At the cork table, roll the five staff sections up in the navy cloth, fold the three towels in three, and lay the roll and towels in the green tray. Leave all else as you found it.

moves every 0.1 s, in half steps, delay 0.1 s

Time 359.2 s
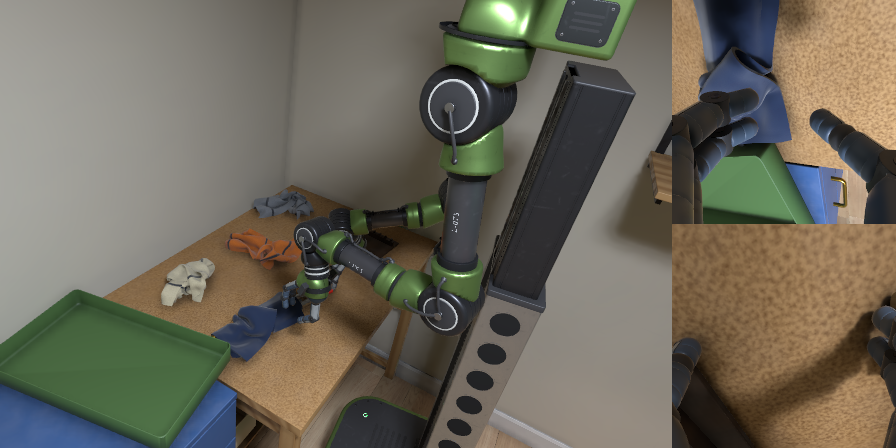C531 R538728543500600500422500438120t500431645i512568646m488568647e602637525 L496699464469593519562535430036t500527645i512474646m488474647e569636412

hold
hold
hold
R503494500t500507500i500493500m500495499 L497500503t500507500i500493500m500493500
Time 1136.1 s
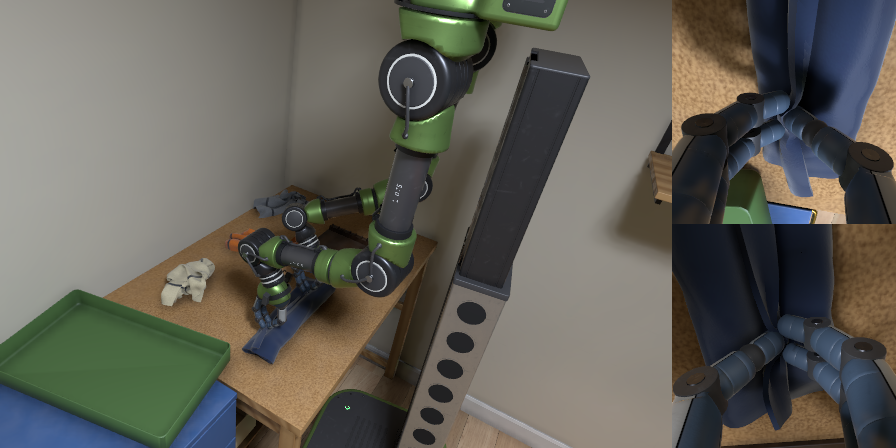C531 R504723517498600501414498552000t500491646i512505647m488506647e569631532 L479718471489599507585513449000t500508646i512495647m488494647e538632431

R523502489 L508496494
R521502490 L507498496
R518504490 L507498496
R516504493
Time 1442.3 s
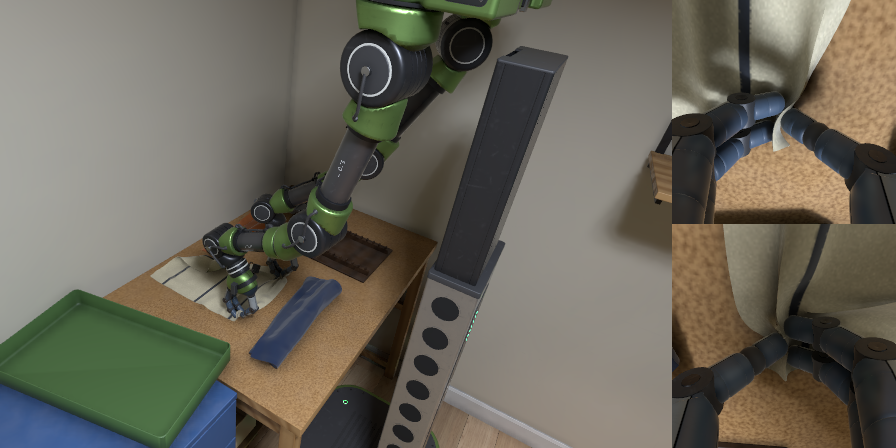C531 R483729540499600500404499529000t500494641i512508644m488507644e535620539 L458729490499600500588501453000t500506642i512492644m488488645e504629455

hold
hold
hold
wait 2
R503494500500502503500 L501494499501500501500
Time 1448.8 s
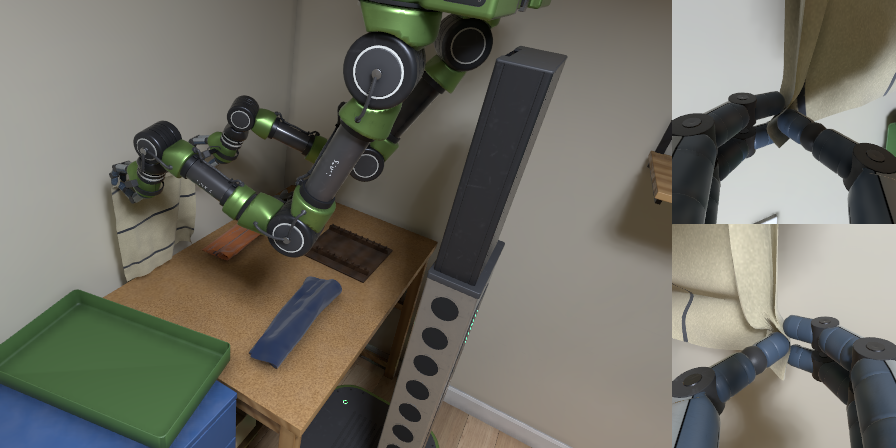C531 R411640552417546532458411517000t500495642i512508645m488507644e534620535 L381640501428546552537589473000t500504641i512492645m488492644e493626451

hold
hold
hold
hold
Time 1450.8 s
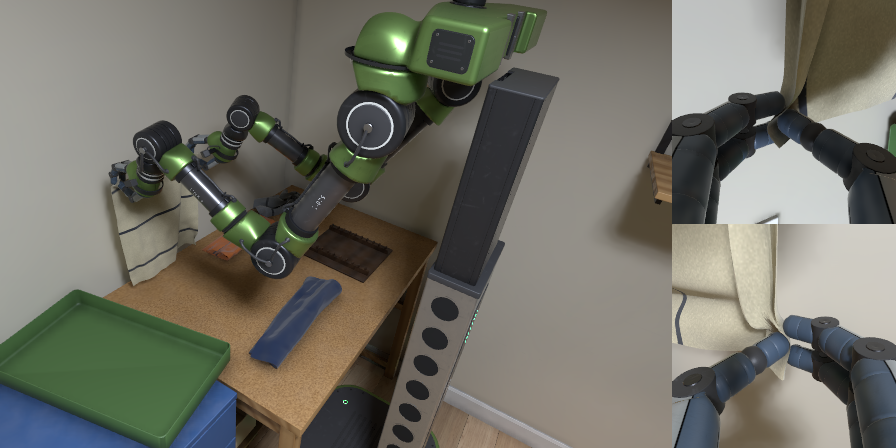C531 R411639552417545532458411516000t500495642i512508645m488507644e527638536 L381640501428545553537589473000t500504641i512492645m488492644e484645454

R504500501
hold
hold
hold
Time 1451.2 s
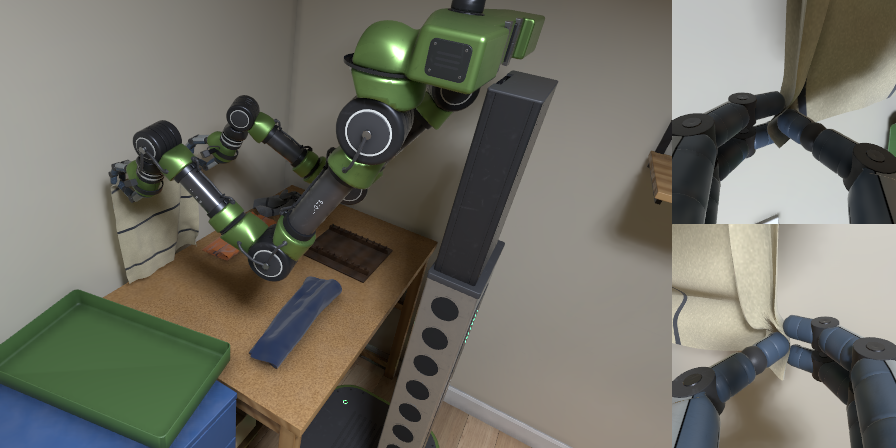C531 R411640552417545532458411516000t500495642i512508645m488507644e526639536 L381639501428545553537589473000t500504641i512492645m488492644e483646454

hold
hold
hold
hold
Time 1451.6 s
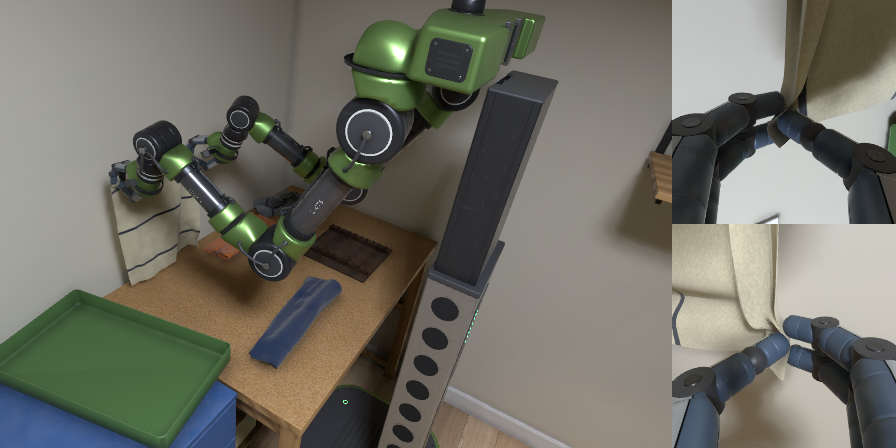C531 R411640552417546532458411517000t500495642i512508645m488507644e526639536 L381639501428545553537589473000t500504641i512492645m488492644e483646454

hold
hold
hold
hold
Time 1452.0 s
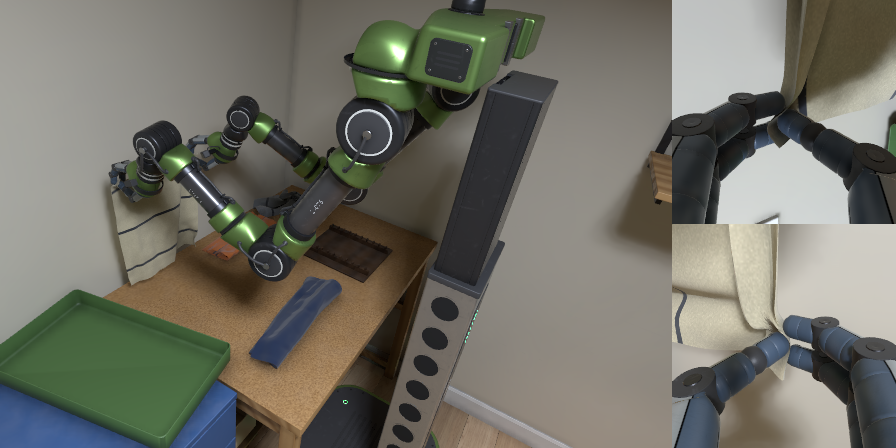C531 R411640552417545532458411517000t500495642i512508645m488507644e526639536 L381640501428545553537589473000t500504641i512492645m488492644e483646454

hold
hold
hold
hold
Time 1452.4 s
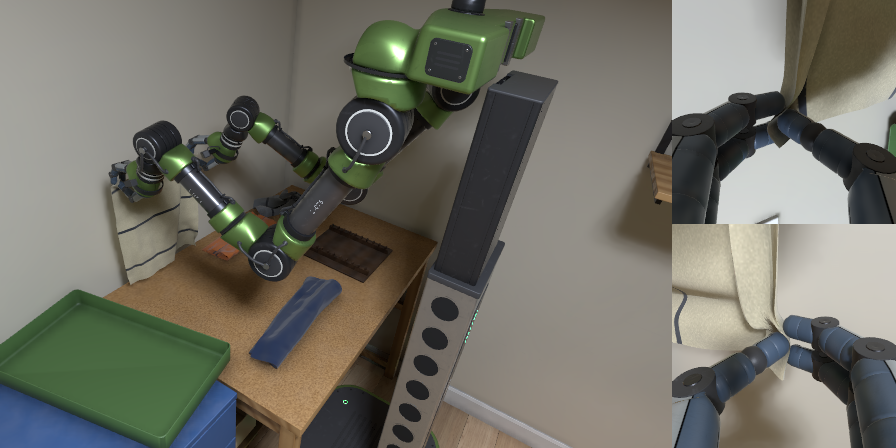C531 R411640552417546532458411517000t500495642i512508645m488507644e526639536 L381640501428545553537589473000t500504641i512492645m488492644e483646454

hold
hold
hold
hold
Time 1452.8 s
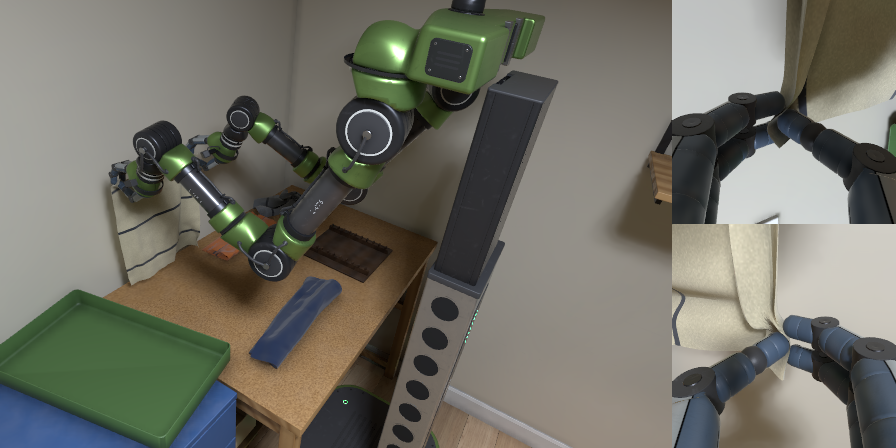C531 R411640552417545532458411517000t500495642i512508645m488507644e526639536 L381640501428545553537589473000t500504641i512492645m488492644e483646454

hold
R501502501 L500502500
R500506500 L497508500
R496516499 L494516497
R494524494499500499500 L493524496499500499500
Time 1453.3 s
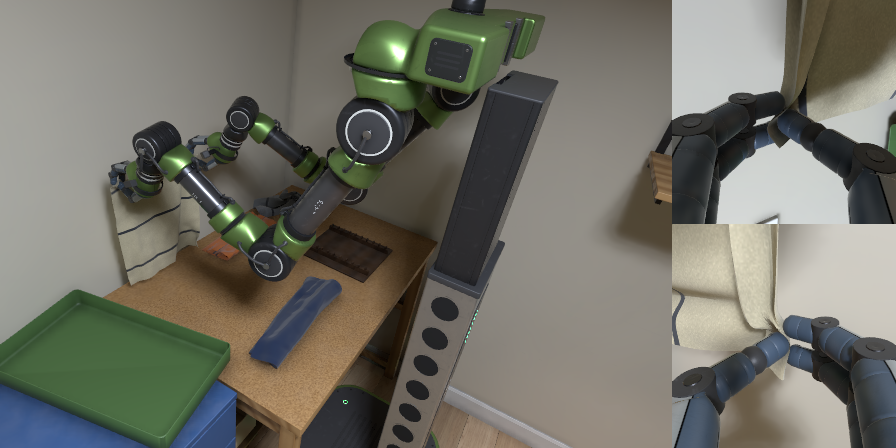C531 R411640552417545532458411517000t500495642i512508645m488507644e526639536 L380640501428545553537589473000t500504641i512492645m488492644e483646454

R496532493 L494532494497500497500
R501536493500500497500 L500538494
R511540491500500497500 L508540491497500497500
R521540490499500496500 L520538489
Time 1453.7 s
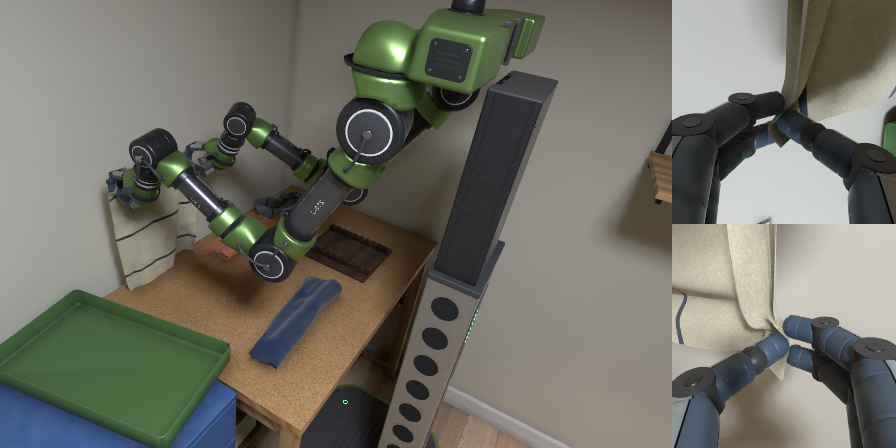C531 R409645551418546532457411517000t500495642i512508645m488507644e527640535 L379645500429547552538588472000t500504641i512492645m488492644e484647453

R528532486 L530532484497500497500
R532522484 L534522483
R538516481499500499500 L538516479
R541510479 L539510477
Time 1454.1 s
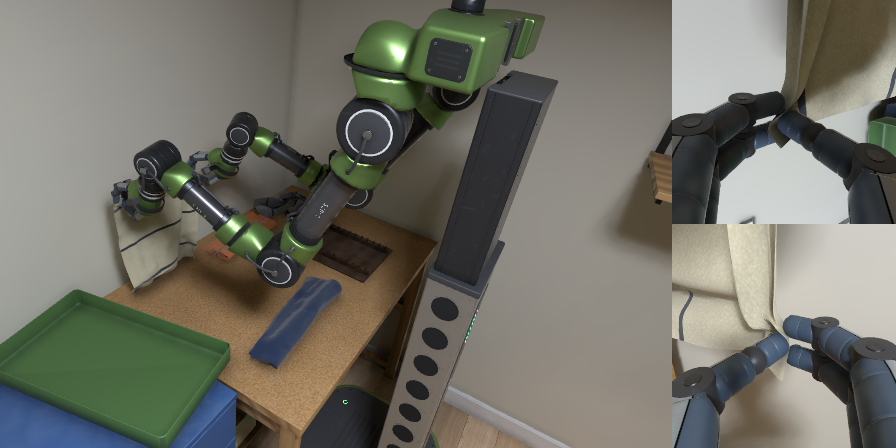C531 R413651549418548532455412518000t500495642i512508645m488507644e531642534 L383652498430549552539587471000t500504641i512492645m488492644e488649451

R544508476 L544508476499500499500
R544508476500498497500 L544506476
R545510477 L544506476499500499500
R542508477 L544508476499500499500
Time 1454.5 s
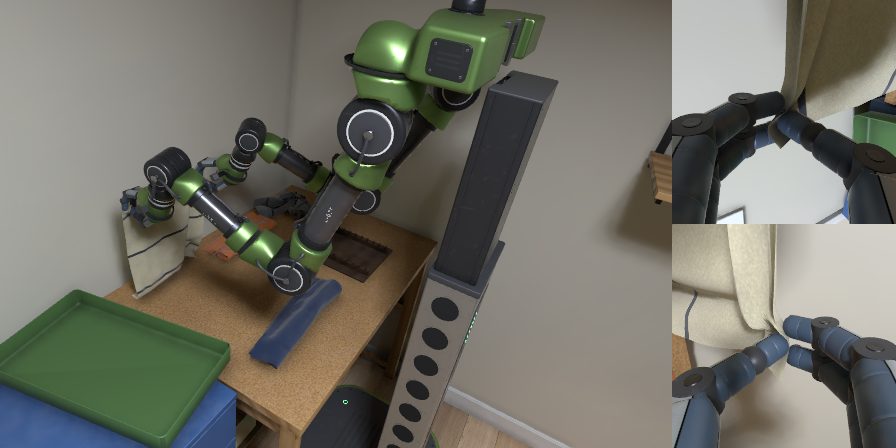C531 R421654544419549531454413518000t500495642i512508645m488507644e538646533 L390654493430549551540587471000t500504641i512492645m488492644e496652448

R542512477499500499500 L542512477499500499500
R542514477 L542514477497500497500
R541518479499500496500 L541516479
R541518479499500496500 L539518477497500497500
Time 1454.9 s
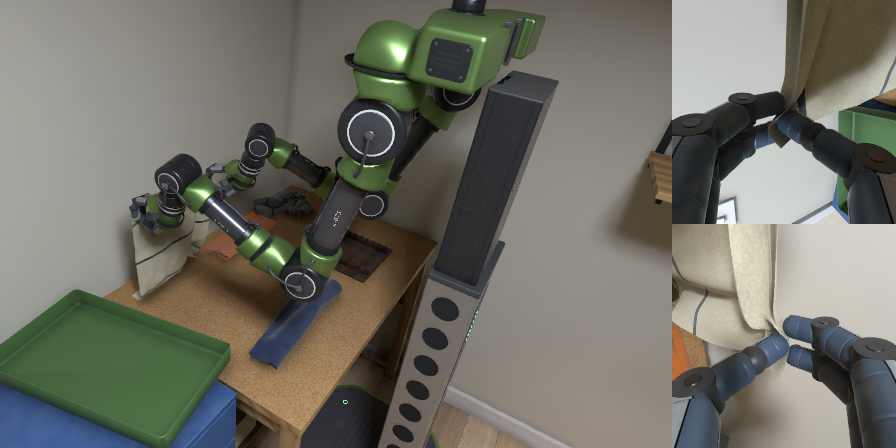C531 R427656540419550531453413518000t500495642i512508645m488507644e542648532 L396656490430550551541586470000t500504641i512492645m488492644e501654446

R540520480499500496500 L538520479497500497500
R538522481499500496500 L537522480497500497500
R537524480499500496500 L537522480497500497500
R537524480499500496500 L537524480497500497500
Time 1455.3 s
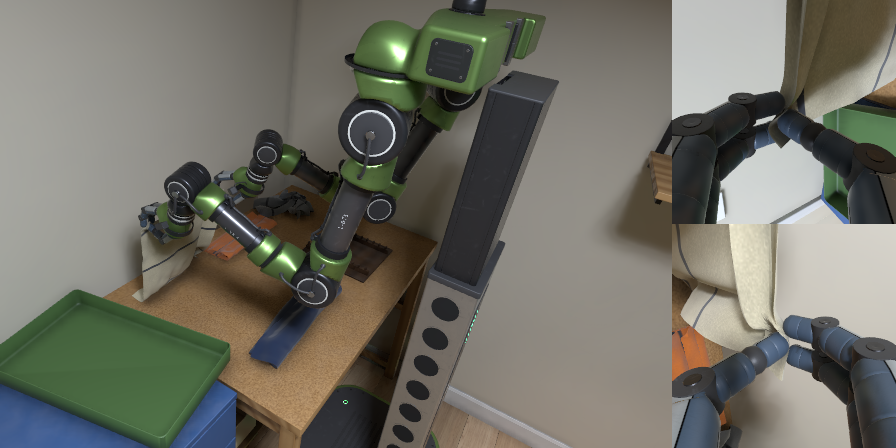C531 R434660536421553531451415519000t500495642i512508645m488507644e549651531 L403660485431553550542585469000t500504641i512492645m488492644e509655444

R537524480499500496500 L535524479497500497500
R535524481499500496500 L534524480496500496500
R534526483499500496500 L532526481
R532528481499500496500 L534528483497500494500
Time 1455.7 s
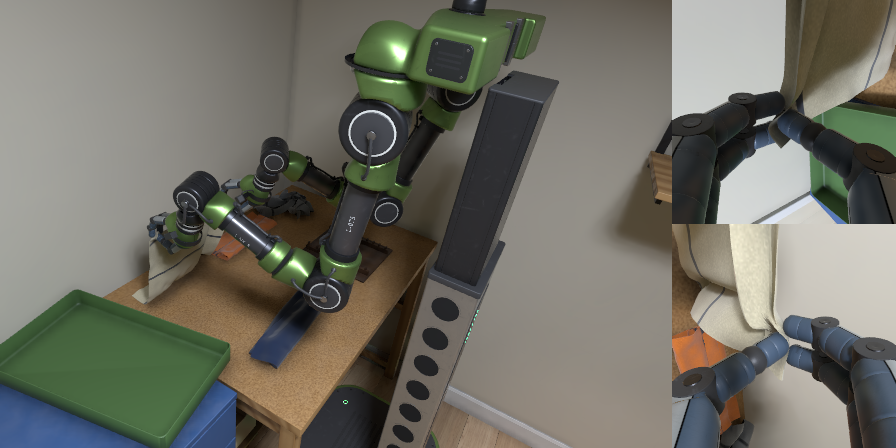C531 R439664533422555530449416519000t500495642i512508645m488507644e552652531 L408664482432555549544584467000t500504641i512492645m488492644e514656443

R534530483499500496500 L534528483
R534530483499500496500 L532530481497500497500
R532530484499500496500 L532530481497500497500
R531532483499500496500 L532532481496500496500
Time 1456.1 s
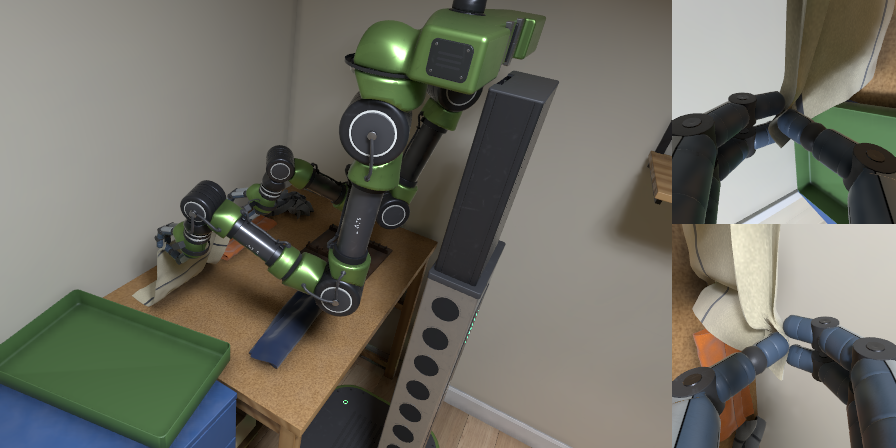C531 R445670530424557530447418520000t500495642i512508645m488507644e558654531 L414670479434557548546582466000t500504641i512492645m488492644e522656441

R528532486499500496500 L530530484
R524528487499500496500 L524528487497500497500
R520522491 L518520490
R514514494499500499500 L513514493
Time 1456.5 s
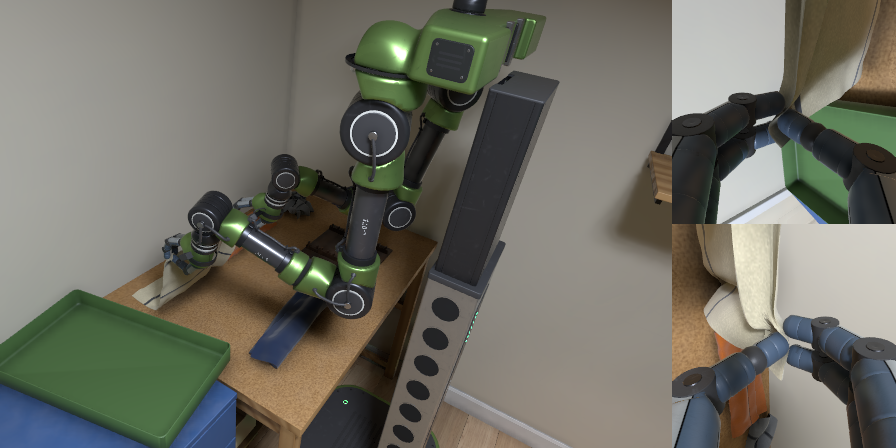C531 R449675527425559529445419521000t500495642i512508645m488507644e561654531 L418674476435559548547581465000t500504641i512492645m488492644e526656440

L507506496499500499500
L504502499
hold
R503498500
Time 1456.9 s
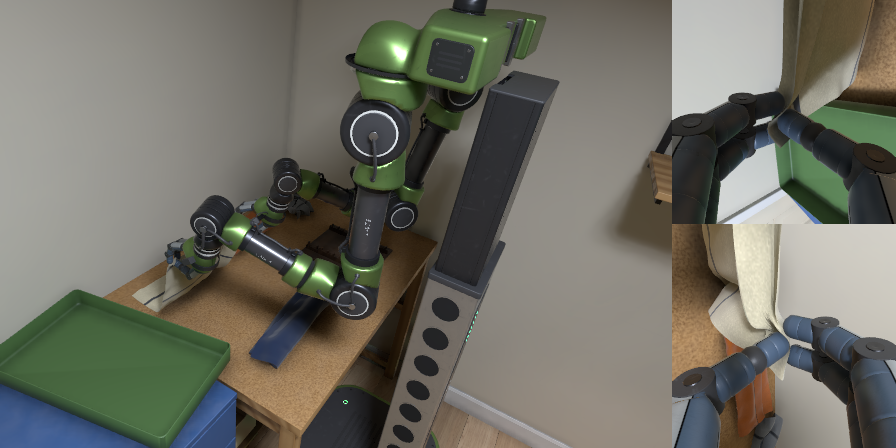C531 R450677526425560529444420521000t500495642i512508645m488507644e563655531 L420677475436560547548580464000t500504641i512492645m488492644e527656440

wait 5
R500500503 L499498501
R494500506 L494498506
R486498511 L486498511
R476498516 L476498516
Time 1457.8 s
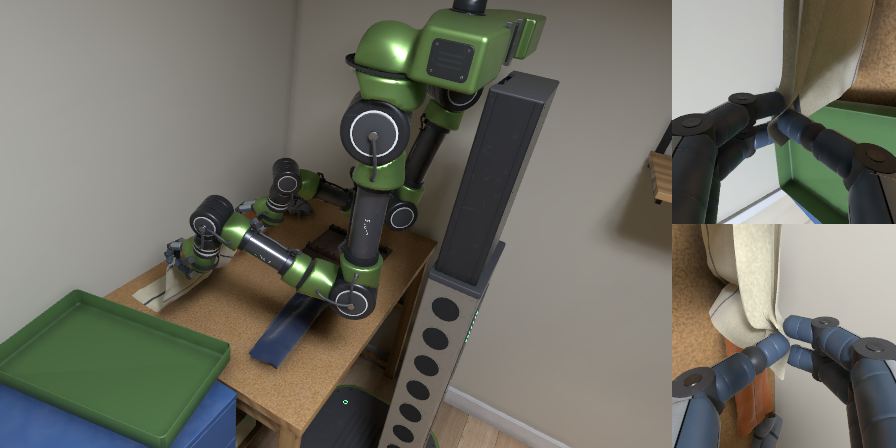C531 R450677527425560529444420521000t500495642i512508645m488507644e562655531 L419677476436560547548580464000t500504641i512492645m488492644e527656440

R469498520499500499500 L469498520
R465498524 L463498523499500499500
R463498526 L462498524
R462498524 L462498524
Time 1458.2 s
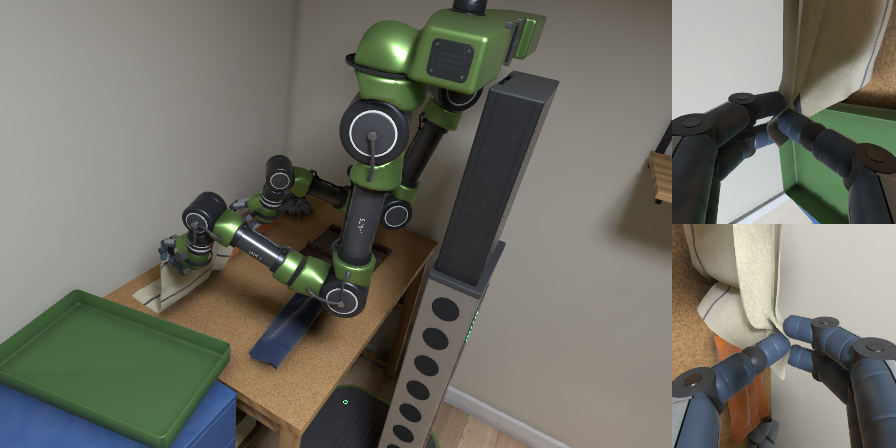C531 R444677530426560529444420522000t500495642i512508645m488507644e558653531 L414677479436560547548580464000t500504641i512492645m488492644e521656441

R463498526 L463498523
R465496524499500499500 L463496523
R465500524 L466500523499500499500
R466502523 L466502523
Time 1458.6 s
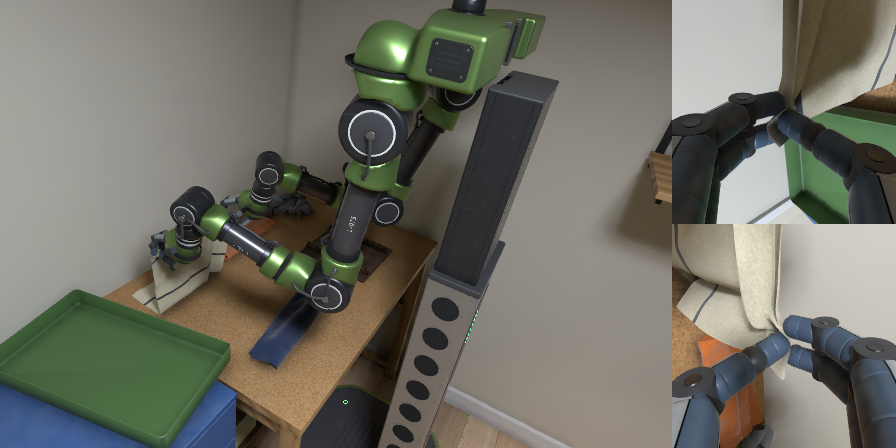C531 R438677534426561528443421522000t500495642i512508645m488507644e552652532 L407677483436561547549579463000t500504641i512492645m488492644e514656443

R466508523 L466508523
R468512521 L468512521
R469520523 L468518521
R468522521 L468522521
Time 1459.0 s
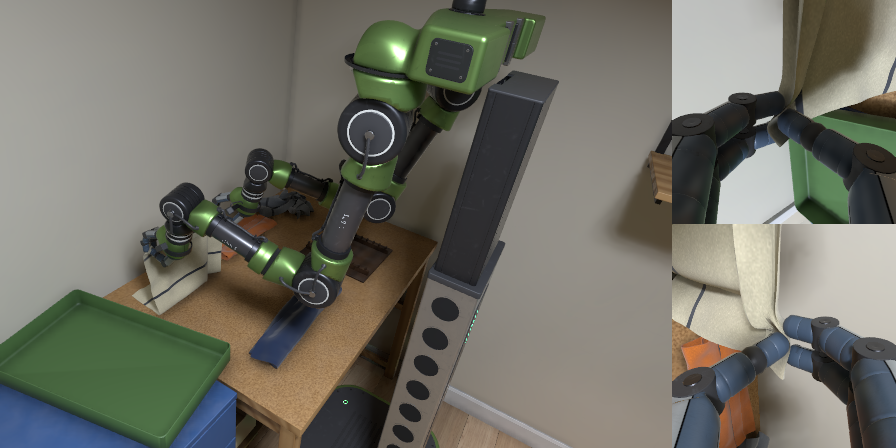C531 R431678538426562528443421523000t500495642i512508645m488507644e546650532 L401678487437562546550579463000t500504641i512492645m488492644e507655445

R470528521 L468526521
R470528521 L469530520
R470532521 L470532519
R470534521 L470534519
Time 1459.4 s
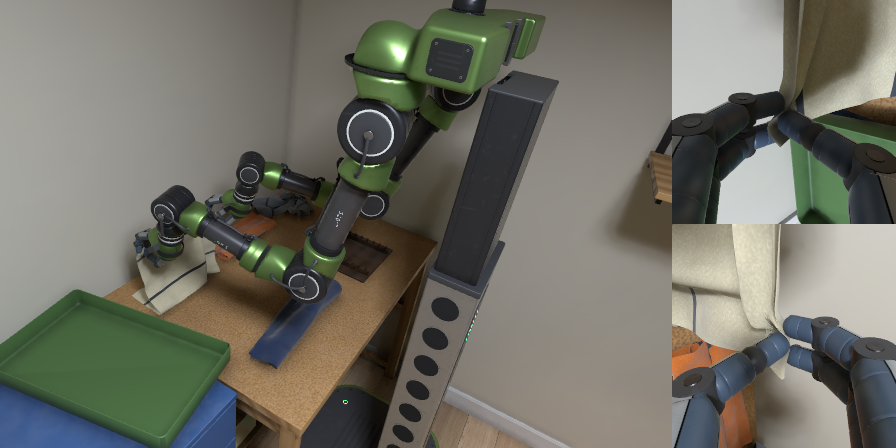C531 R425683541426561528443421523000t500495642i512508645m488507644e542648533 L395683491436562546549579463000t500504641i512492645m488492644e502654447

R472534520 L470534519
R473534519 L473534519
R473532519501500501500 L473532519
R473532519 L473530519501500501500
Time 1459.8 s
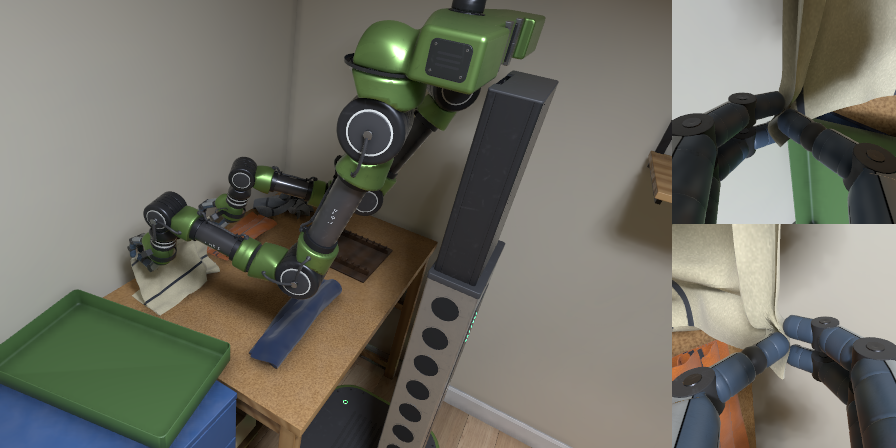C531 R419689545426561528443421523000t500495642i512508645m488507644e536645534 L388690494436562546549579463000t500504641i512492645m488492644e497652449

R476532519501500501500 L475530517
R476532519501500501500 L475530517503500503500
R476532519501500504500 L476532516
R475532517 L476532516501500504500
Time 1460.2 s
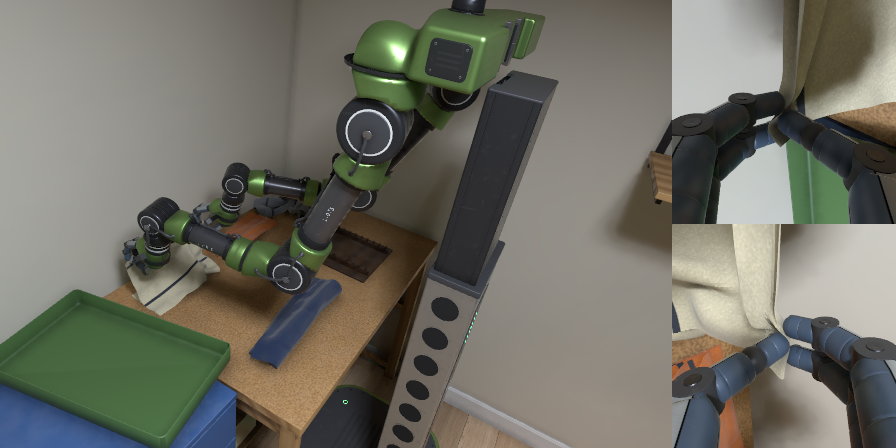C531 R414695548426561529444420522000t500495642i512508645m488507644e532643535 L383696497436561547549579464000t500504641i512492645m488492644e492651451

R477534517501500504500 L476534516501500504500
R477534517 L476534516
R479536516501500504500 L476534516503498503500
R479534516 L477536514503498503500
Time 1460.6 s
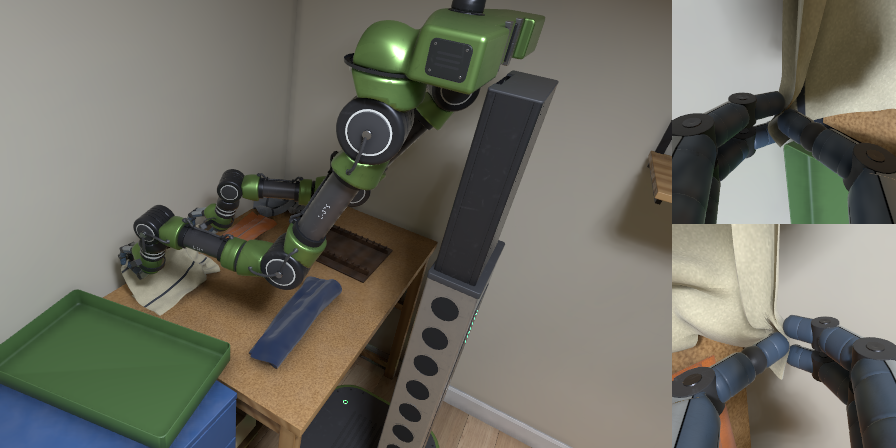C531 R410701551425559529445419521000t500495642i512508645m488507644e528640536 L379701500435559548547581465000t500504641i512492645m488492644e489649452

R480536514501500504500 L479536516501500504500
R479534516 L480536514501500504500
R483536514e459470507 L482534513
R486530511500500503500e459470507 L484530510503500503500
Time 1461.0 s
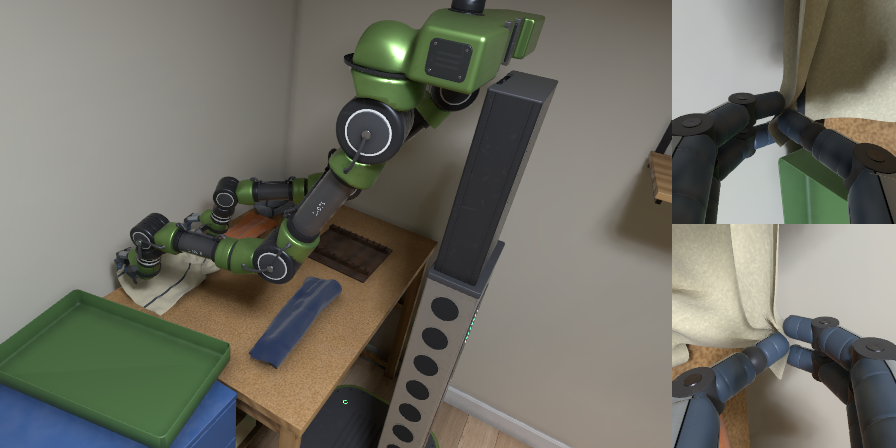C531 R405707553423557530447418521000t500495642i512508645m488507644e522636537 L375708502434557548546582466000t500504641i512492645m488492644e485647454

R492522509 L490522507
R494512506 L493512504
L499506501
hold
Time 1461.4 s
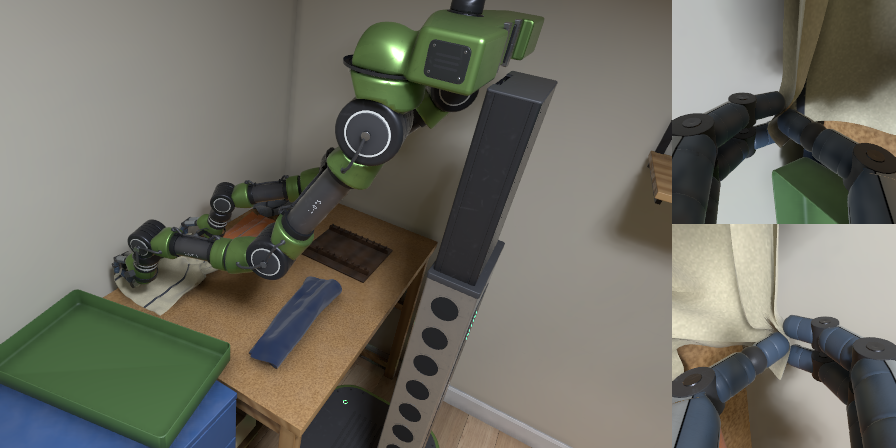C531 R403712555423556530448417521000t500495642i512508645m488507644e517632538 L372712504433556549545583467000t500504641i512492645m488492644e482646455

R504498501
hold
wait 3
L503496500
R504496501
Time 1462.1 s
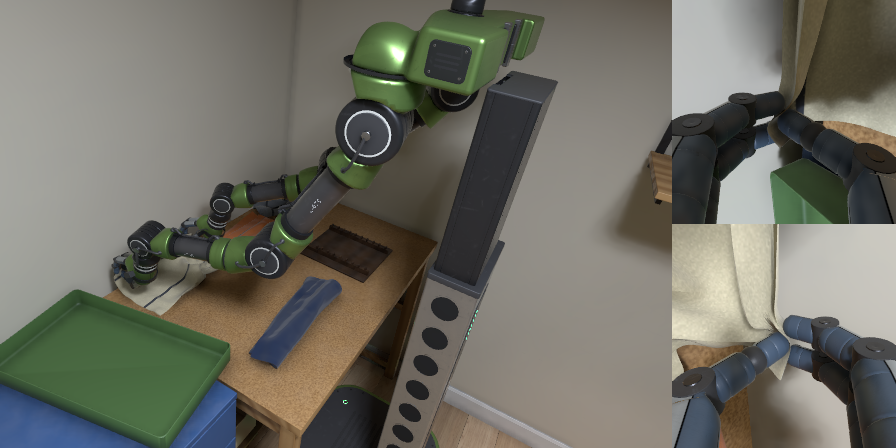C531 R402712555423556530448417521000t500495642i512508645m488507644e516631538 L372713504433556549545583467000t500504641i512492645m488492644e481646455

hold
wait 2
R508498500 L506496500
R511498497 L508496497499500499500
R517498494500500497500 L516496493497500497500
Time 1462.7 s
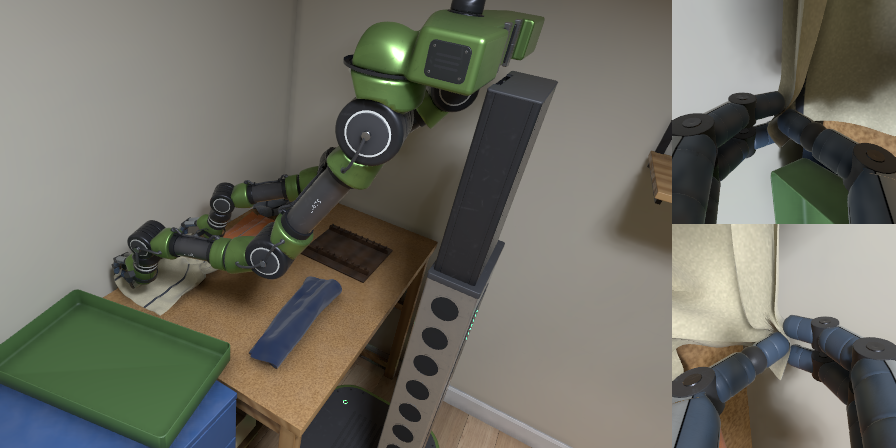C531 R403712555423556530448417521000t500495642i512508645m488507644e516631538 L372713504433556549545583467000t500504641i512492645m488492644e481646455

R521494490497500494500 L521498490496500496500
R528496486497500492500 L525498486494500494500
R531496483496500490500 L530498484494500492500
R532498481496500490500 L531496483494500492500
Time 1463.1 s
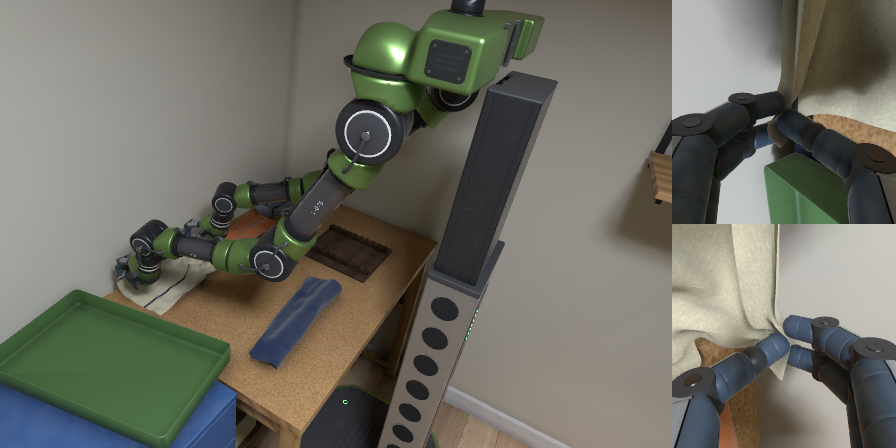C531 R406712553425559529445419522000t500495642i512508645m488507644e519634537 L376713502435559547548581465000t500504641i512492645m488492644e484647454

R534498483496500490500 L532498481493500490500
R534498483497500489500 L532498481493500490500
R534500483497500489500 L532498481493500490500
R532502484496500487500 L534502483491500489500
